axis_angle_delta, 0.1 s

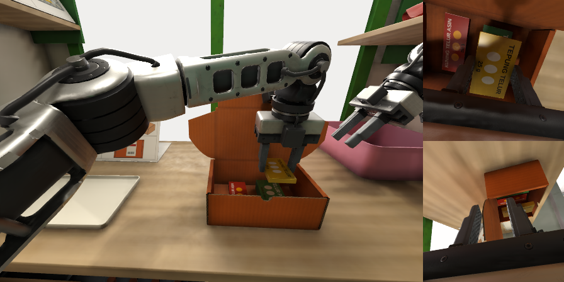R 531 -264 157, -3 59 -81, -100 -4 0, 38. L 473 -101 106, 18 1 -98, 4 -100 0, 53. Base. Head 6 21. Camera 132 10 291, 93 10 -36, 10 -99 0

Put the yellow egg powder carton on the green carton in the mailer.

right rotation: -0.30 -0.58 0.76 0.1
left position: 0.0 0.0 -1.7; rotation: -0.10 -0.08 0.99 0.1; gripper: 4.4
base: 0.0 0.0 0.0
